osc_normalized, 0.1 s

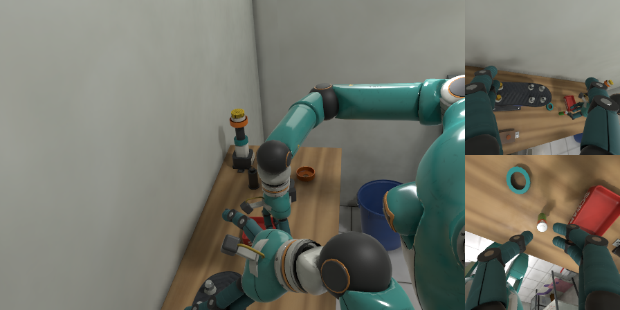R 426 8 910, 1 -1 -100, 60 -80 1, 29, tips 0 -23 145, 12 23 147, -12 23 147. L 416 349 1189, 83 -27 -48, -3 -90 43, 126, tips 0 75 145, 12 -74 147, -12 -74 147. Base. Camera 198 722 1650, 34 -76 -55, -93 -34 -11

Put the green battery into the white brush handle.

[-0.002, -0.002, -0.059, 0.000, 0.000, 0.000, 0.55, 0.000, 0.000, 0.000, 0.000, 0.000, 0.000, 0.000, 0.000, 0.000, 0.000, 0.000, 0.000, 0.000, 0.000, 0.000, -1.00, 0.000, 0.000, 0.000, 0.000, 0.000, 0.000, 0.000, 0.000, 0.000, 0.000, 0.000, 0.000]
